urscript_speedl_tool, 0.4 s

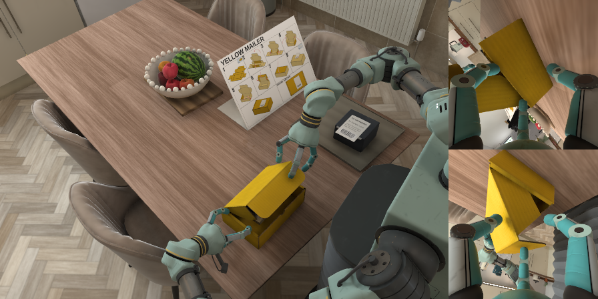R 122 954 744, -34 87 -36, 73 0 -69, 80, tips 0 -48 147, 41 24 147, -41 26 147. L -68 1063 604, 59 51 62, -35 86 -37, 88, tips 0 52 146, 45 -26 146, -45 -26 146. Base. Camera 1127, -7 75 66, 100 9 0

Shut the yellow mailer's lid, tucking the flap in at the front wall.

speedl(in_tool([-0.038, 0.029, -0.003, -0.01, 0.71, 0.00]), a=5) # right
rq_move(113) # right
set_thumb([0.000, 0.000, 0.000]) # right
set_index([0.000, 0.000, 0.000]) # right
set_middle([0.000, -0.003, 0.000]) # right
speedl(in_tool([0.000, 0.001, -0.001, 0.00, 0.00, 0.00]), a=5) # left
rq_move(124) # left
set_thumb([0.000, 0.000, 0.000]) # left
set_index([0.000, 0.000, 0.000]) # left
set_middle([0.000, 0.000, 0.000]) # left
set_base([0.000, 0.000, 0.000])
